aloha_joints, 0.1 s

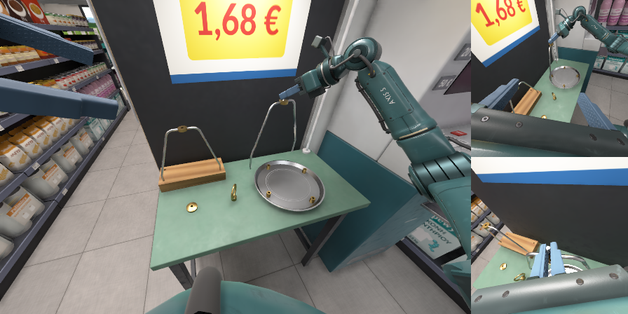R joints 73 46 -36 84 -99 75 -11, 625 -253 369, 64 51 -58, 63 -78 0, 7. L joints 81 50 -18 132 -83 88 10, 343 129 487, 57 -69 -45, -82 -46 -34, 110. Torso joints 345. Base. Camera 115 -13 526, 78 -11 -61, -14 -99 0
[1.422, 0.872, -0.316, 2.308, -1.442, 1.527, 0.181, 1.00, 1.272, 0.805, -0.637, 1.469, -1.723, 1.304, -0.191, 0.06, 0.345, 0.000, 0.000, 0.000]

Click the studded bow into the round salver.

[1.424, 0.872, -0.317, 2.307, -1.442, 1.528, 0.182, 1.00, 1.145, 0.944, -0.544, 1.568, -1.598, 1.308, -0.279, 0.00, 0.345, 0.000, 0.000, 0.000]
